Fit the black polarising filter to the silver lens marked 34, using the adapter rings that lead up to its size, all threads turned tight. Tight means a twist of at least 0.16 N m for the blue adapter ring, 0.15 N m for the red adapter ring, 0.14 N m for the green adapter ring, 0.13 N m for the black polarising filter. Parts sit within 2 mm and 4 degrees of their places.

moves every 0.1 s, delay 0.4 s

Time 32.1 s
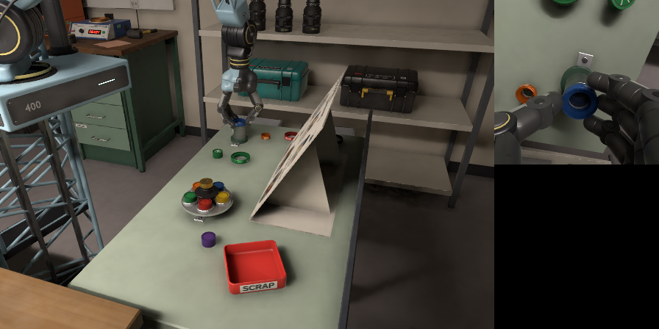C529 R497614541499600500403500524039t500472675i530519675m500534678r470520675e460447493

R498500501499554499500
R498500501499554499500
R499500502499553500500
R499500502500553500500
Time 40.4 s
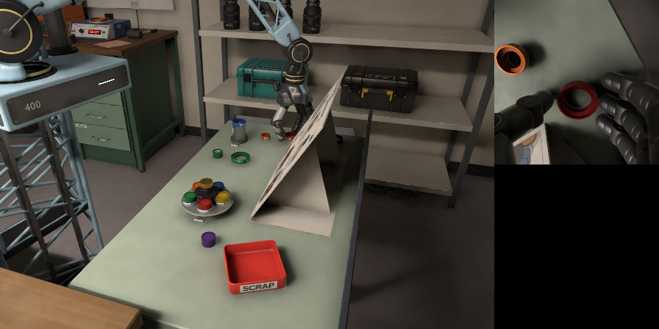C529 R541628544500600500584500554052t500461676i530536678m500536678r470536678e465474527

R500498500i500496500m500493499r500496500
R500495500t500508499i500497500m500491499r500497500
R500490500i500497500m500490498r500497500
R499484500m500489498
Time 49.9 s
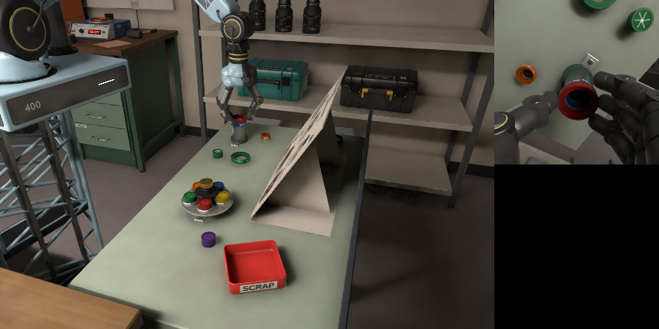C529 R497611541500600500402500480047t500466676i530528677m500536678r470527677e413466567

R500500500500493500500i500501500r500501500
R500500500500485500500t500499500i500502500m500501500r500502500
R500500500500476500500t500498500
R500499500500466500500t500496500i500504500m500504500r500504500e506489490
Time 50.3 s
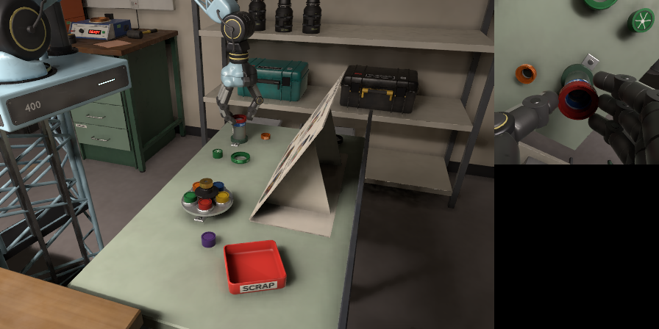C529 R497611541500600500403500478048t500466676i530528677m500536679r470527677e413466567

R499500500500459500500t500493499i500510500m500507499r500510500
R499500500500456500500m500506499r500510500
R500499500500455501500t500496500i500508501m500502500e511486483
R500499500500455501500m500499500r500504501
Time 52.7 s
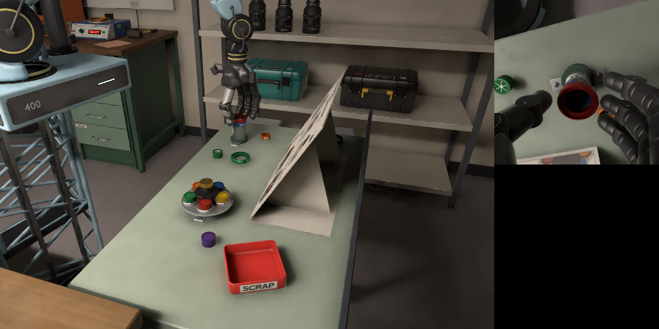C529 R496611541500600500549500587060t500457676i530540678m500540678r470540678e443442519

R501500500501446501500
R501500500501446500500e512504477
R500500501501447500500
R500500501500447500500
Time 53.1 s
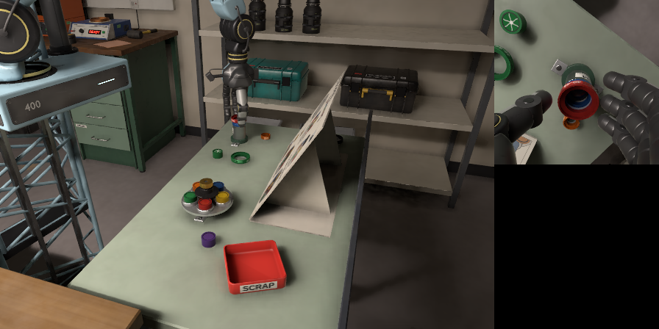C529 R496610541500600500469501595060t500457676i530540678m500540678r470540678e449442508

R501500500500446500500
R500500501501446500500
R499500501501452500500e512507477
R500499500500461500500
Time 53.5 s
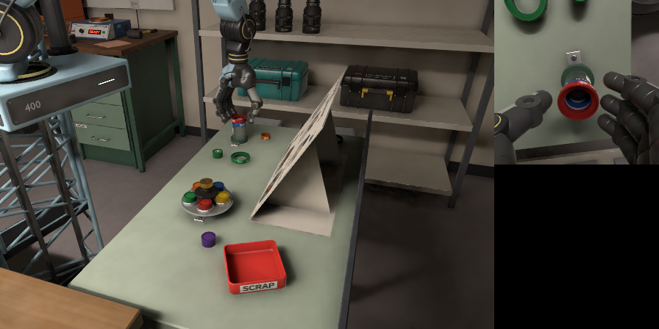C529 R497611541500600500409500542060t500457676i530540678m500540678r470540678e455443497

R500500500500474500500
R500500500500488501500
hold
hold
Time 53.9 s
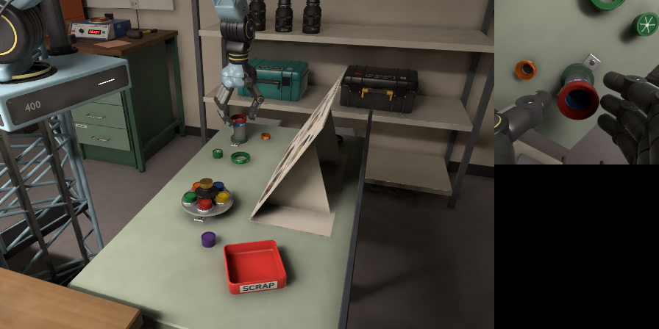C529 R497611541500600500407500464060t500457676i530540678m500540678r470540678e461446487

hold
R500500499501502500500t500504500i500496500m500497500r500496500
R500500500501503500500t500506500i500495500m500495500r500494500
R500500500500504500500i500495500m500495500
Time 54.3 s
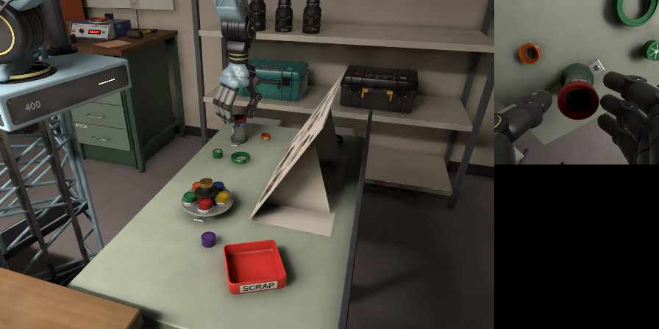C529 R497610541500600499418499442060t500457676i530540678m500540678r470540678e463448483

R500500500500505500500t500506500i500494500m500495500r500494500
R500500500500507499500t500502500i500499500m500499500r500499500
R500501500500510499500t500503499i500499499m500498499r500499499
R499501501500518500500t500505498i500498499m500496499r500498499
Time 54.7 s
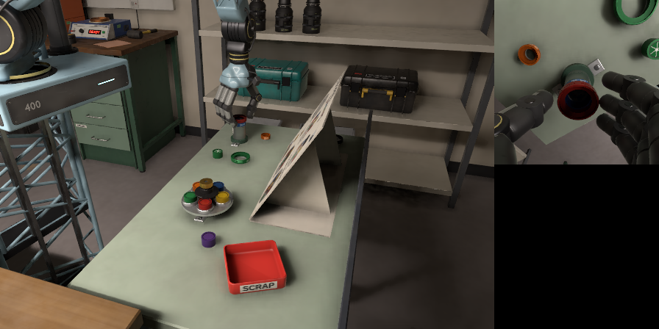C529 R497611541500600500417500445056t500460676i530537678m500538678r470537678e463448483

R500501499499527500500t500509498i500496499m500494499r500496499
R500500499499539500500t500508498e489493521
R499500499500549500500t500508498i500496499m500492499r500496499
R499500499500552500500i500496500r500496500
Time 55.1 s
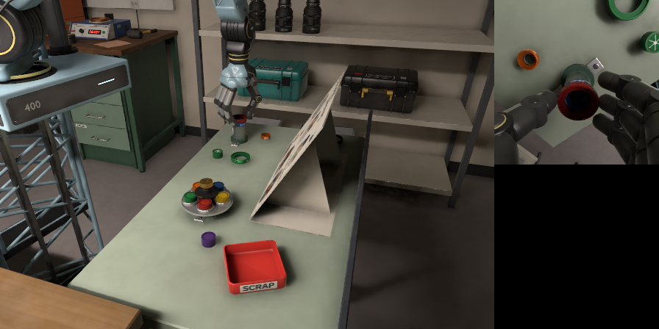C529 R497611541500600500411500454050t500464676i530534678m500537678r470534678e462447485

R499500499500553500500t500508498m500492499e486494526
R499500499499553500500i500498500r500498500
R498500499499553500500t500509499m500491499r500498500
R498500499499553500500i500499500
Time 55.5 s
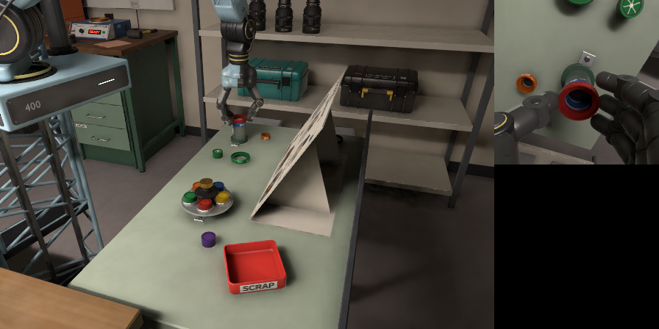C529 R497611541500600500400500509046t500467675i530530677m500536678r470530677e458445493

R498500500499553500500
R498500500499553499500t500506498m500492498r500501500
R499500500499553499500t500504499i500502500m500493499r500502500e485499527
R499500501500553500500t500503499m500494499r500503500
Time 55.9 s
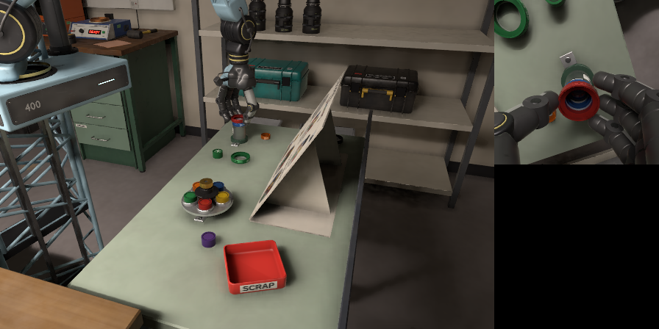C529 R497611541500600500438500579046t500467675i530527677m500536678r470527677e452443503

R499500501500553500500t500502499i500503500m500494499
R499500500499553500500m500494499e484503527
R499500501499553500500t500506499i500499500m500493499r500499500
R499500501499553499500t500509498i500498500m500492498r500498500
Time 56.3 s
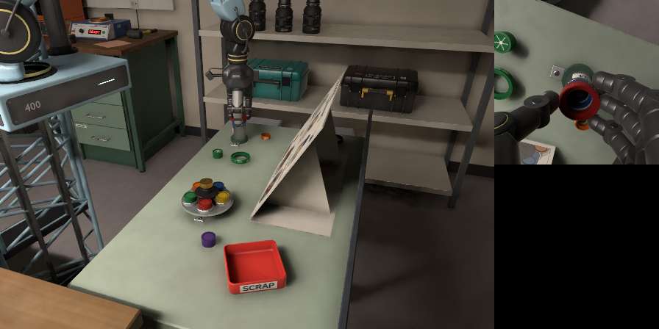C529 R496611541500600500515500599046t500467676i530527677m500537679r470527677e446442513

R500500500499553499500i500497500m500491498r500497500
R500500501500553499500t500509498
R500500501500553499500t500508498e485507527
R500500500500552500500t500507499i500501500m500492499r500501500
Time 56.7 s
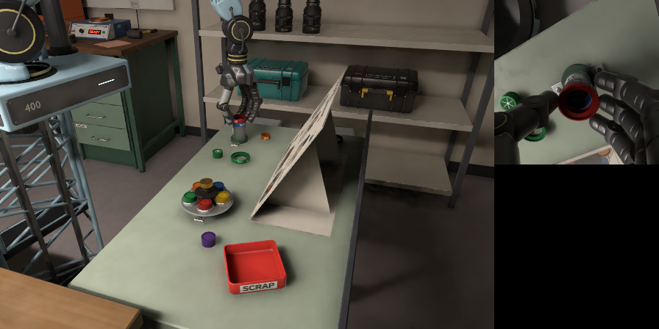C529 R496611541499600500582500557047t500466676i530529677m500536679r470529677e440443524

R501500500499550500500t500505499m500493499r500502500
R501500500499550500500t500504499i500502500m500494499
R500500500499551499500t500503499i500502500r500502500e483512526
R501500500500550499500
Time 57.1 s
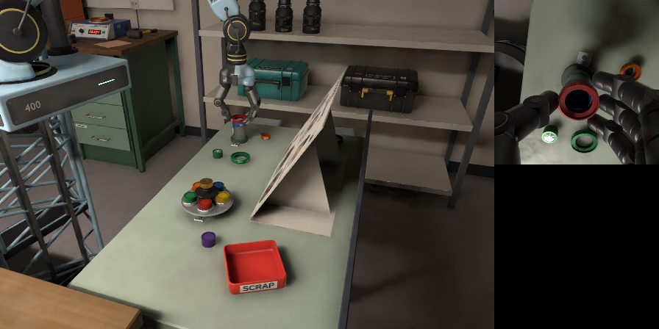C529 R496611542500600500598500479046t500467676i530527677m500536678r470526677e434445535

R501500500500548499500t500505499m500494499e485513524
R501499499499547499500t500507498i500499500m500492498r500499500
R500500500499547499500t500509498i500498500r500498500
R500500499500546500500t500510498i500497500r500497500
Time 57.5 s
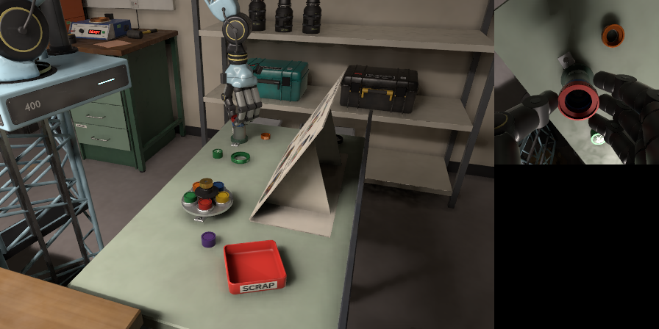C529 R496611542500600500555500417047t500466676i530528677m500536679r470528677e427450545

R500499499500545500500t500508498i500498500m500491498r500498500e488515519
R500499499499545500500
R500499499499544499500t500506499i500501500m500493499r500501500
R500499499500544499500t500505499i500502500r500502500e489515516
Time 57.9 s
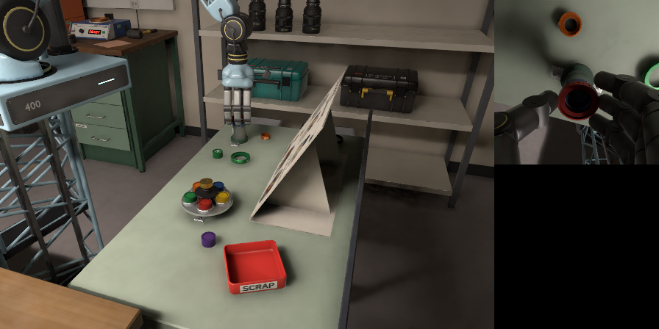C529 R496611542500600500486500401046t500467676i530528677m500536679r470528677e421455555

R500499499500541500500t500504499m500494499
R500500499500535500500t500504499r500502500
R500500499500524500500
Rt500505499m500493499
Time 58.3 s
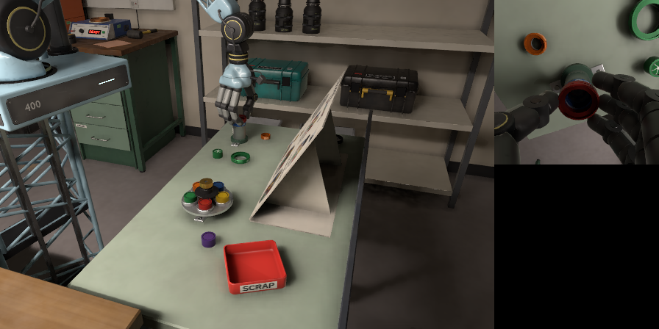C529 R497611542500600500426500433046t500467676i530527677m500536678r470526677e416462563

R499499500500502500500t500506499r500499500
Ri500499500m500492498
hold
hold
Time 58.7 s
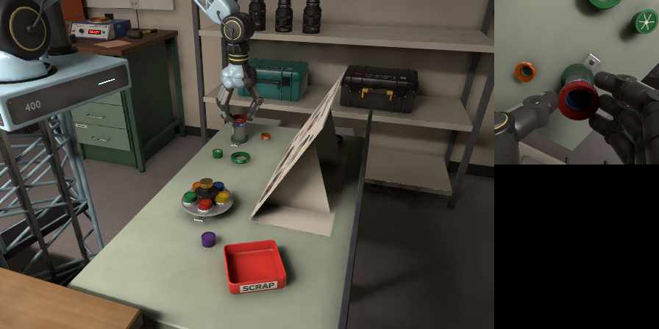C529 R497611542500600500402500478047t500466676i530528677m500536679r470528677e413466567

R500500500500498500500t500505499m500495499
R500499500500497500500t500502500m500498500e498502502
R500499500500496500500t500499500i500501500m500501500r500501500e498501501
R499500500500493500500i500502500
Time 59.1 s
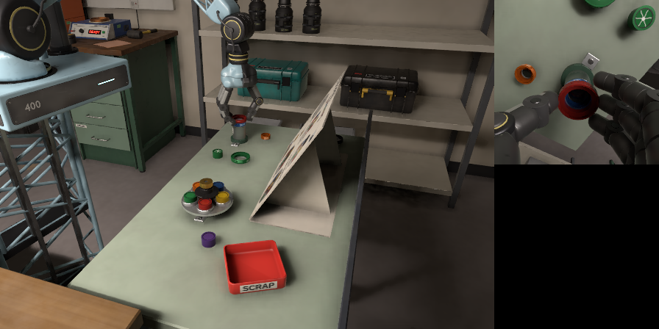C529 R497611542500600500402500480046t500466676i530528677m500536679r470527677e413466567

R499500500500485500500t500499500m500501500r500502500
R500499500500476500500t500499500i500502500m500501500r500502500
R500499500500466500500t500497500i500504500m500503500r500504500e507489490
R499500500500458500500t500493499i500509500m500506499r500509500
